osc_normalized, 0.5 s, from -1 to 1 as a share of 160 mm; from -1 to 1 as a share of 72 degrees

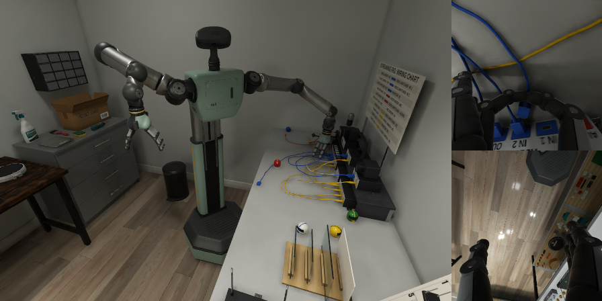R 269 -468 347, 0 0 -100, 42 91 0, 126, tips 0 -75 145, 23 74 147, 0 74 147, -23 74 147. L 331 699 8, 2 -9 -100, -29 95 -9, 0, tips 0 9 129, 23 -91 138, 0 -5 131, -23 -91 139. Base. Camera 1191 -570 764, -77 43 -46, 49 87 -2

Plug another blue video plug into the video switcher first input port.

[-0.003, -0.002, 0.000, 0.000, 0.000, 0.000, -1.00, 0.000, 0.000, 0.000, 0.000, 0.000, 0.000, 0.000, 0.000, 0.000, 0.000, 0.000, 0.000, -0.123, -0.083, 0.146, 0.000, 0.000, 0.000, 1.00, 0.000, 0.000, 0.000, 0.000, 0.034, 0.017, 0.000, 0.000, 0.000, 0.000, 0.043, 0.023, 0.000, 0.000, 0.000]
